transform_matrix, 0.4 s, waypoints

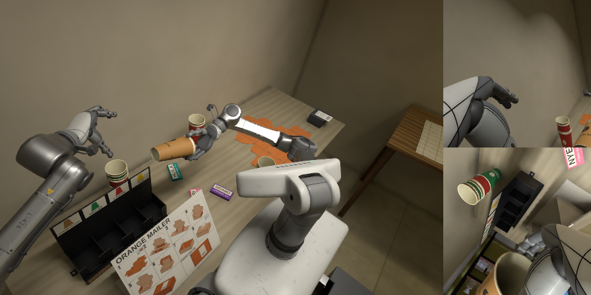R 552 -204 456, 8 97 25, -1 25 -97, 74, tips 11 5 134, 25 96 135, 7 96 135, -11 94 131. L 612 45 612, 8 -62 -78, -72 51 -47, 104, tips 9 10 133, 26 -112 135, 6 -113 135, -11 -43 72. Base. Camera 22 317 1164, 42 -60 -69, -74 -66 12
right matrix: 0.996 -0.013 0.085 0.552 -0.079 0.248 0.966 -0.204 -0.034 -0.969 0.246 0.456; gripper: 0.074; thumb: 0.011 0.005 0.134; index: 0.025 0.096 0.135; middle: 0.007 0.096 0.135; ring: -0.011 0.094 0.131
left matrix: -0.689 -0.721 0.076 0.612 -0.599 0.507 -0.620 0.045 0.408 -0.472 -0.781 0.612; gripper: 0.104; thumb: 0.009 0.010 0.133; index: 0.026 -0.112 0.135; middle: 0.006 -0.113 0.135; ring: -0.011 -0.043 0.072
base: 0.000 0.000 0.000

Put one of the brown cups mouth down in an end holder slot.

right matrix: 0.985 0.057 0.166 0.592 -0.163 0.639 0.752 -0.108 -0.063 -0.767 0.638 0.468; gripper: 0.072; thumb: 0.010 0.008 0.134; index: 0.025 0.095 0.135; middle: 0.007 0.094 0.135
left matrix: -0.683 -0.726 0.081 0.613 -0.608 0.504 -0.614 0.045 0.405 -0.468 -0.785 0.612; ring: -0.011 -0.044 0.072
